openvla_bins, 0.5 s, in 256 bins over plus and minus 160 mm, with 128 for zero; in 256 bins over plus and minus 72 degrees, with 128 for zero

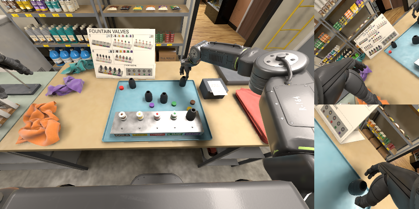R 170 -180 696, 4 73 68, -22 -66 72, 57, tips 13 5 104, 20 75 106, 5 74 105, -8 34 55, -18 33 50. L -409 -64 322, 0 60 80, 3 80 -60, 81, tips 13 10 103, 18 -89 104, 3 -89 105, -11 -90 102, -24 -88 86. Base. Head -1 53. Camera 527, 0 -60 -80

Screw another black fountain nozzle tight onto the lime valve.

128 141 145 128 128 128 164 128 129 128 128 126 128 128 126 128 128 128 128 128 128 128 128 128 128 128 128 128 255 128 128 128 128 128 128 128 128 128 128 128 128 128 128 128 128 128 128 128 128
